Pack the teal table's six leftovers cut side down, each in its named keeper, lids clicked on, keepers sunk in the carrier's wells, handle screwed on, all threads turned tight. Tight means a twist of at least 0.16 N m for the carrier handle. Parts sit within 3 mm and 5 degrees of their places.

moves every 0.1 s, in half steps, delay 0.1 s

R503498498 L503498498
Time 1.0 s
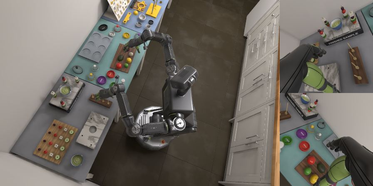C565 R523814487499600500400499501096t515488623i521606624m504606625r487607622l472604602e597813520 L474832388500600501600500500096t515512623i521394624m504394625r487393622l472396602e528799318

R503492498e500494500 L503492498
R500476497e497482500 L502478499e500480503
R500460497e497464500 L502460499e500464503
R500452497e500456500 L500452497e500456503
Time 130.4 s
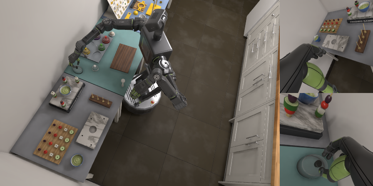C565 R398875481500600500422500437027t515525624i523568625m507568626r490540566l479539560e468815553 L535801388500600500586500552096t515512623i521394624m504394625r487393622l472396602e609798370

R502530503
R501526502
R501518502
R501508502
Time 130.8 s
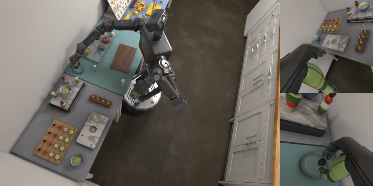C565 R399881481499600500422499437027t515525624i523568625m507568626r490540566l479539560e469818552 L535801388500600500586500552096t515512623i521394624m504394625r487393622l472396602e609798370

hold
hold
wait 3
R501496504
hold
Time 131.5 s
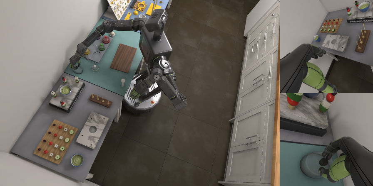C565 R399882481499600500422499437027t515525624i523568625m507568626r490540566l479539560e469818552 L535801388500600500586500552096t515512623i521394624m504394625r487393622l472396602e609798370

hold
hold
R503498500500498500500t500503501i500495500m500494500
hold
Rt500504500i500495500m500494500
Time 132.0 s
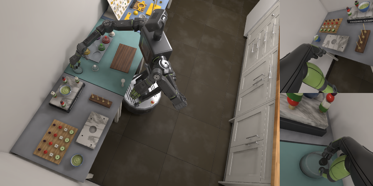C565 R399882481499600500423499436022t515527625i524565625m507564626r490540566l479539560e469818552 L535801388500600500586500552096t515512623i521394624m504394625r487393622l472396602e609798370

R503500500t500505500i500495500m500494500
Rt500505500i500495500m500494500
Rt500499500i500495500m500499500
Rt501505498i500498499m500497498
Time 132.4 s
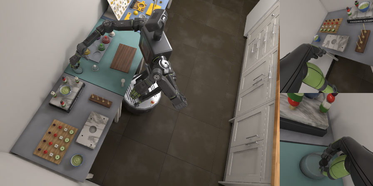C565 R399882481499600500423499436016t515529625i524561626m507560626r490540566l479539560e469818551 L535801388500600500586500552096t515512623i521394624m504394625r487393622l472396602e609798370

Rt501514496i499495498m499494497r500500498l500501498
Rt502522493i499493497m499491496r500500497l501500497
R501494504t501517495i499494498m499493497
R502472506500506500500t501515496i499493498m500492497r500500497l501500497
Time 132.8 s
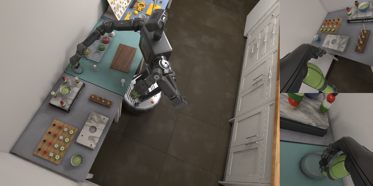C565 R399882481499600500423499436013t515531624i524561625m506559625r490540563l479539557e469818552 L535801388500600500586500552096t515512623i521394624m504394625r487393622l472396602e609798370

R502446509500516500500r500500497e495464516
R510422523499526498500l500500498e494448535
R517412542499532498500t502516495i498492497r500500497l500500498e497446550
R527424565500536500500t502518494i498491497m499491496l500500498e505456566
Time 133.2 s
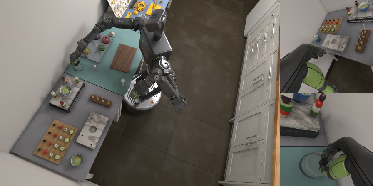C565 R401868486499600500413499451013t515531624i524560625m507559626r490540560l479539555e468808559 L535801388500600500586500552096t515512623i521394624m504394625r487393622l472396602e610797370

R532442581500536500500t502520493i498490496m499490495r500501497l500501498e514462578
R537470595500536497500t502521492m499489495l500501498
R538482599500538497500t502521493
R539494601500538497500r499501498l500501499
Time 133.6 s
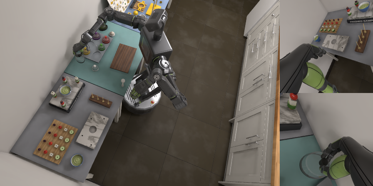C565 R407859505499600500403499477013t515532624i524561625m506559625r491541558l479540552e472803577 L535801388500600500586500552096t515512623i521394624m504394625r487393622l472396602e610798370

R540498603502536499500
R539500601502536499500
R537500602500538497500r500502499l500501499e538492564
R537500602500538497500
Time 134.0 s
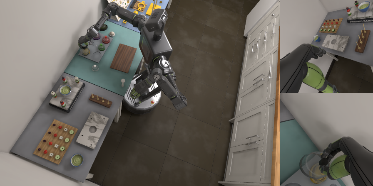C565 R415859527499600500400499504013t515532624i524560625m506559625r490542556l478541551e480802592 L535801389500600500586500552096t515512623i521394624m504394625r487393622l472396602e610798370

R540498603502536499500
R540498600502536499500
R539498601500538497500
R539500601500538497500
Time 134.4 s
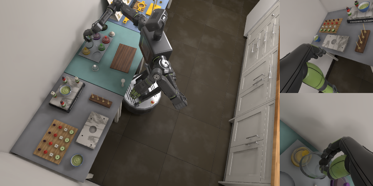C565 R423859549500600500405500532013t515532624i524560625m506559625r490543556l478542551e491802605 L535801389500600500586500552096t515512623i521394624m504394625r487393622l472396602e609797370

R539498601502536499500
R538498599502536499500
R538498599500536500500
R538498599500538500500
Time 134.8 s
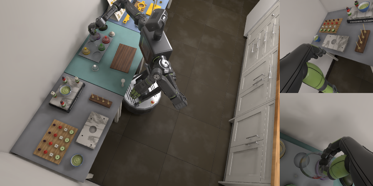C565 R431859571500600500417500556013t515532624i524560625m506559625r490543556l478542551e503802615 L535801389500600500586500552096t515512623i521394624m504394625r487393622l472396602e609797370

R538498599502538499500
R538498599502536499500
R538498599502536499500
R538500599500538500500
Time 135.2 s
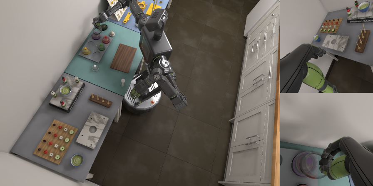C565 R439859593500600500436500577013t515532624i524560625m506559625r490543556l478542551e516801621 L535801389500600500586500552096t515512623i521394624m504394625r487393622l472396602e609798370

R536504598500538500500
R538514597502536499500
R535524589502534499500e535502513
R525536566500528500500e520504507
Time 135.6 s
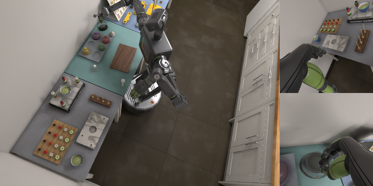C565 R447863613500600500460500591013t515532624i524560625m506559625r490543556l478542551e525800625 L535801389500600500586500552096t515512623i521394624m504394625r487393622l472396602e609798370

R515540539500518500500e504502502
R506524515e496500501
R501508502503502500500e496500501
Re496500501
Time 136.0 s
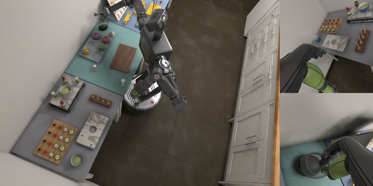C565 R449869619500600500467500594013t515532624i524560625m506559625r490543556l478542551e526801625 L535801389500600500586500552096t515512623i521394624m504394625r487393622l472396602e609798370

R500496497500500500500
hold
R498500501
R493508500500494500500
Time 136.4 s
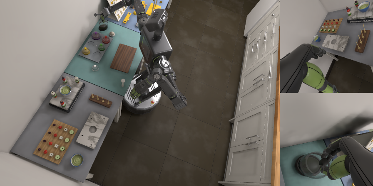C565 R449869619500600500467500595013t515532624i524560625m506559625r490543556l478542551e526801625 L535801389500600500586500552096t515512623i521394624m504394625r487393622l472396602e609798370

R488520501502490499500t501520493i498489496m500491496
R491530502502492499500
R497538500
R500534497
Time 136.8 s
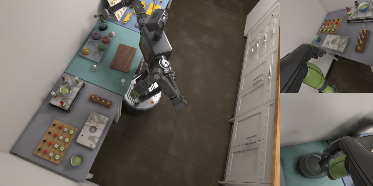C565 R447875619501600501462500593013t514532624i524560625m506559625r490543556l478542551e524801624 L535801389500600500586500552096t515512623i521394624m504394625r487393622l472396602e609798370

R502524499
R502518499
R502516499
R502518499
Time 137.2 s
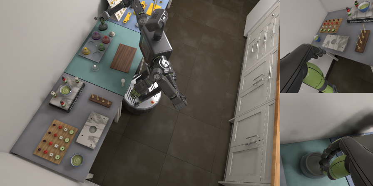C565 R447879619500600501462499593013t514532624i524560625m506559625r490543556l478542551e522801624 L536801389500600500586500552096t515512623i521394624m504394625r487393622l472396602e609798370

R502526499
R502532499
R503536500t503521493i498491497m500490496
R501534502
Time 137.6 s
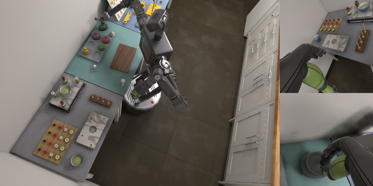C565 R447880619499600501463499593012t514532624i524560625m506559625r490543556l478542551e521801624 L536801388500600500586500552096t515512623i521394624m504394625r487393622l472396602e609798370

hold
hold
R500508500499498496500
R499480496500494497500
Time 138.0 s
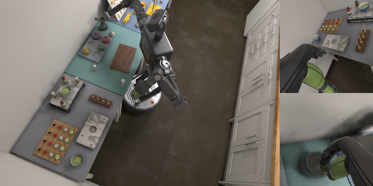C565 R447880619500600500462500593012t515532624i524561625m507559625r490543556l478542551e522801624 L536801388500600500586500552096t515512623i521394624m504394625r487393622l472396602e609798370

R496440485500490500500
R497406470500486500500
R497402447500486500500
R494414429500486500500
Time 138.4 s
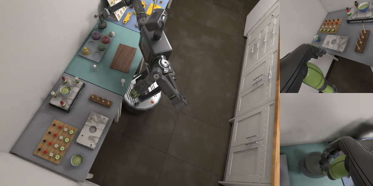C565 R447865613500600500454500589013t515532624i524561625m507559626r490543556l478542551e526800625 L535801389500600500586500552096t515512623i521394624m504394625r487393622l472396602e609798370

R489440413500486500500
R488464401500486500500
R489484396500486500500
R489494393500486500500e434504472
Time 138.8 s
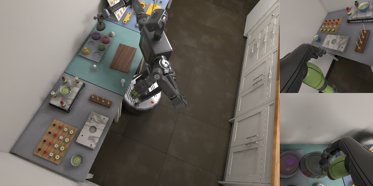C565 R445856593500600500445500584013t515532624i524561625m507559626r490543556l478542551e517801622 L535801389500600500586500552096t515512623i521394624m504394625r487393622l472396602e609798370

R489498393499486498500e427498467 Le506498501
R489498393499486498500e424498462
R489498393500486500500e423498455
R491498392500486500500
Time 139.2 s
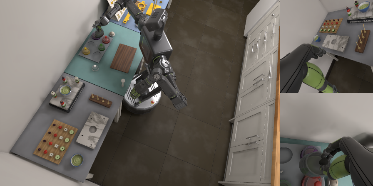C565 R442856569500600500437500577013t515532624i524561625m507559626r490543556l478542551e501801613 L535801389500600500586500552096t515512623i521394624m504394625r487393622l472396602e609798370

R490496394498486501500
R490498394497486500500
R489500396499486498500
R489504396500486500500
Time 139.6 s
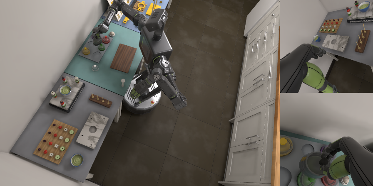C565 R440856546500600500429500570013t515532624i524561625m507559626r490543556l478542551e486802600 L535801389500600500586500552096t515512623i521394624m504394625r487393622l472396602e609798370

R490514397498486501500t501520493m499489494e442502421
R492524403498486501500
R495532431498490501500
R498538461500494500500
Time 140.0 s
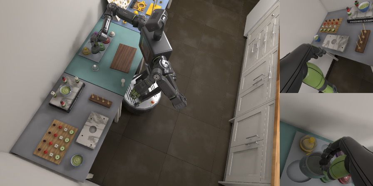C565 R438861525500600500423500563013t515532624i524561625m506559625r490543556l478542551e476804584 L535801388500600500586500552096t515512623i521394624m504394625r487393622l472396602e609798370

R500524487
hold
hold
hold
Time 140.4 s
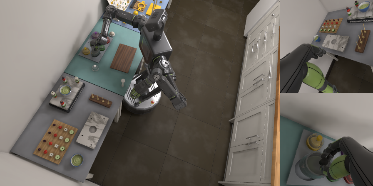C565 R438865524500600500422500562013t515532624i524561625m506559625r490543556l478542551e475805582 L535801389500600500586500552096t515512623i521394624m504394625r487393622l472396602e609798370

hold
R506510501492500503500
R511526502488500504500
R512542503491500502500
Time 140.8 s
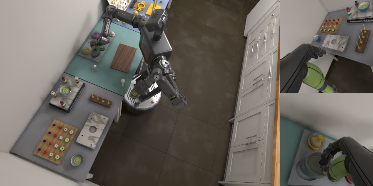C565 R438868523499600495422502562013t515532624i524561625m506559625r490543556l478542551e476807584 L535801388500600500586500552096t515512623i521394624m504394625r487393622l472396602e609798370

R505548504
R501542502498500501500
R501528502
R501512502
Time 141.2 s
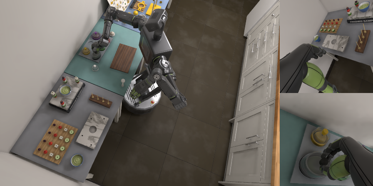C565 R439877523498600494422502562013t515532624i524561625m506559625r490543556l478542551e476812584 L535801388500600500586500552096t515512623i521394624m504394625r487393622l472396602e609798370

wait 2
Rt500510497i499495498m500495498
R500498500500498500500t499500500i500499500m500499500
Rt500498500i500502500m500502500
Rt500496500i500504500m500504500
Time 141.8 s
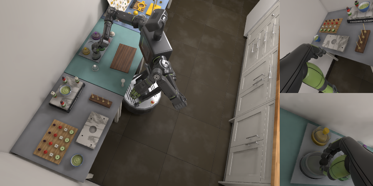C565 R439877523498600494421502562015t514530624i524562625m506560625r490543556l478542551e476812584 L535801388500600500586500552096t515512623i521394624m504394625r487393622l472396602e609798370

Rt500495500i500506500m500508500r500499502l500499501
R500494500t500495500i499506500m500509500r500497503l501497503
R501478494t501498500i500503500m500505500r500498506l500499504e495486494
R502462486r500499504l500499503e492478489
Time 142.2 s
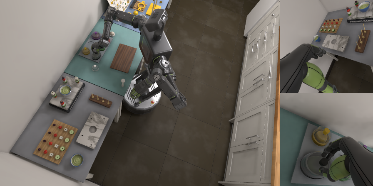C565 R438876523498600494421502561027t514525624i524568625m506568625r490541558l478540553e476811584 L535801388500600500586500552096t515512623i521394624m504394625r487393622l472396602e609798370

R501458462502498499500r500500503l501499506
R501466434504496499500r500500502
R499482416506498498500r500500502
R500500407506498498500r500500502
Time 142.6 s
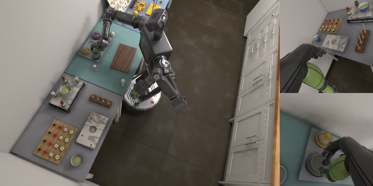C565 R439869512499600495420502560027t515525624i524568625m506568625r490541562l479539559e471809572 L535801389500600500586500552096t515512623i521394624m504394625r487393622l472396602e609798370

R499512406504496499500r500500502e478508401
R501516412504496499500r500500502
R500516430r500500502
R501518454
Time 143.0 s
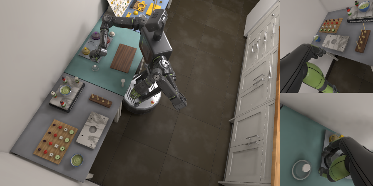C565 R439872492500600500419501559027t515525624i524568625m506568625r490540565l479539559e468811552 L535801388500600500586500552096t515512623i521394624m504394625r487393622l472396602e609798370

R502512479
hold
hold
hold
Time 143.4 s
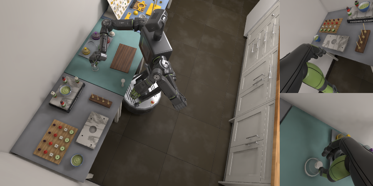C565 R439874488500600500419500559027t515525624i524568625m506568625r490540566l479539559e468813549 L535801388500600500586500552096t515512623i521394624m504394625r487393622l472396602e609798370

R503506500
R506514501
R504524502
R502530503501500502500
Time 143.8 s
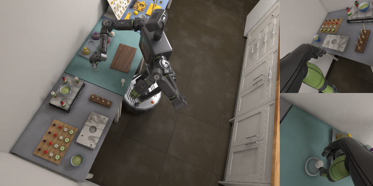C565 R439876488500600499419501559027t515525624i524568625m506568625r490540566l479539559e468814549 L535801388500600500586500552096t515512623i521394624m504394625r487393622l472396602e609798370

R501526504
R500518503
R501508502
hold
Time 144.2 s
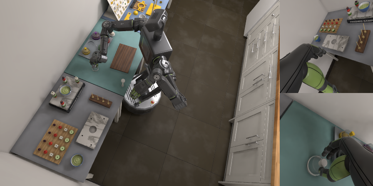C565 R439882488500600500419500559027t515525624i524568625m506568625r490540566l479539559e469817548 L535801388500600500586500552096t515512623i521394624m504394625r487393622l472396602e609798370

R501498502
hold
Rt500504500i499495500m500495500
hold
R501498502500498500500t500504500m500495500
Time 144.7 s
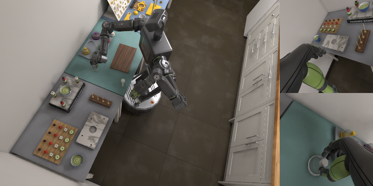C565 R439882488500600500419500559021t515528624i524565625m506565625r490540566l479539559e469817548 L535801388500600500586500552096t515512623i521394624m504394625r487393622l472396602e609798370

Rt500504500i500495500m500495500
R501498502m500495500
Rt500499500i500495500m500495500
Rt500504499i500499499m500498499
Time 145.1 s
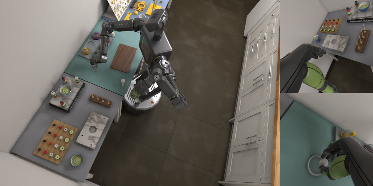C565 R439882488500600500419500558016t515529625i524561626m506561626r490540566l479539559e469817548 L535801388500600500586500552096t515512623i521394624m504394625r487393622l472396602e609798370

Rt501513496i499496498m500496497r500500498l500501498
Rt502522493i499493497m499493496r500500497l500500497
Rt502522493i498491497m499491496
R502494503t501520493i498490497m499490496r500500497l501500497
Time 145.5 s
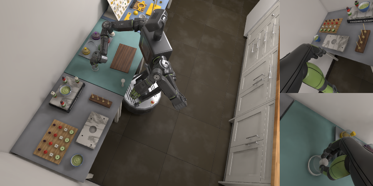C565 R439882488500600500419500558013t516532624i524561625m506561625r490540563l479539557e469817548 L535801388500600500586500552096t515512623i521394624m504394625r487393622l472396602e609798370

R502472506500494500500r500500497e496478508
R503444510499488498500l501501498e494462525
R507420525499478498500r500500497l500500498e495450549
R515412546500472500500e500448573
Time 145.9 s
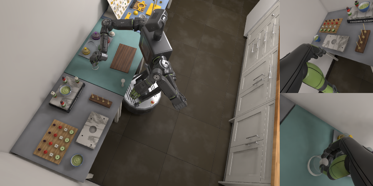C565 R440872490500600500414500550013t516533624i523561625m506561625r490540560l479540554e468810553 L535801388500600500586500552096t515512623i521394624m504394625r487393622l472396602e609798370

R521422572498468501500i499489496r500501497l500500498e511454597
R529446591499468498500e525468619
R532468601499468498500e540478625
R534484605499468498500t501518494r499501498l500501499e555484629
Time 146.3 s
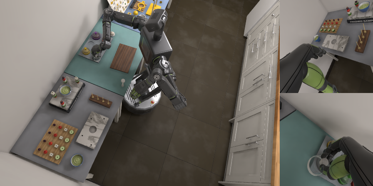C565 R445859508500600500404500528013t516533624i524561625m506561625r491541557l479540552e473802578 L535801389500600500586500552096t515512623i521394624m504394625r487393622l472396602e609798370

R535496606500468500500e572492631
R535498606500468500500e588496626
R534498605499468498500
R535498606499470498500r500501499l500501499
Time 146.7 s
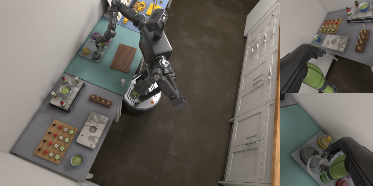C565 R452859531500600500400500504013t516532624i524560625m506560625r490542556l478540551e491801606 L535801388500600500586500552096t515512623i521394624m504394625r487393622l472396602e609798370

R535498606497470500500
R534498605498468501500
R532498606498468501500
R532498606500468500500
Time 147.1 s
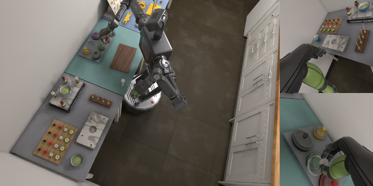C565 R459859554500600499402500481013t516532624i524560625m506560625r490543556l478541550e523801624 L535801389500600500586500552096t515512623i521394624m504394625r487393622l472396602e609798370

R531498607500468500500e645498526
R531498607500468500500e630496512
R530500605500470503500e611492501
R530504605500468503500e591490494 Le504498502
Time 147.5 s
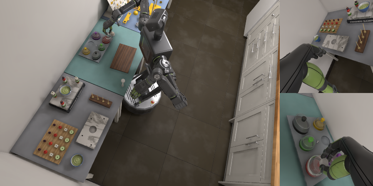C565 R466859577500600499409500459013t516532624i524560625m506560625r490543555l478541550e552800627 L536801389500600500586500552096t515512623i521394624m504394625r487393622l472396602e610797370

R530514605501468502500e568502494
R526524598500468500500
R520536570500474500500
R512542539502484499500
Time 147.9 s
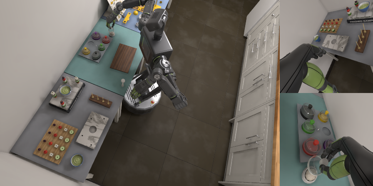C565 R472865597500600499420499440013t516532624i524560625m506560625r490543555l478541550e562802626 L536801389500600500586500552096t515512623i521394624m504394625r487393622l472396602e609798370

R505528516502492499500
hold
hold
hold
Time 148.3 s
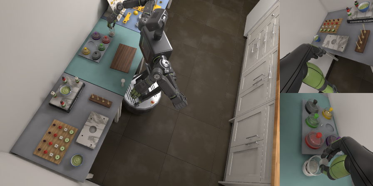C565 R473868599500600499422500437013t516532624i524560625m506560625r490543555l478541550e562803626 L536801389500600500586500552096t515512623i521394624m504394625r487393622l472396602e609798370

hold
R499500498
R499506498t500519494
R497516500501500502500
R497528500
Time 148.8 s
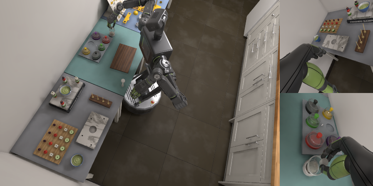C565 R473870599501600499422500437013t515532624i524560625m506560625r490543555l478541550e562803626 L536801389500600500586500552096t515512623i521394624m504394625r487393622l472396602e609798370

R497538500
R499540498
R500534500
R500526500
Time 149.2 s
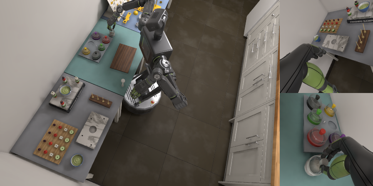C565 R473878599500600500422500437013t515532624i524560625m506560625r490543555l478541550e559804626 L536801389500600500586500552096t515512623i521394624m504394625r487393622l472396602e609798370

R499520498
R500520500
R500526500500500500500
R501530502t502520493i498491497
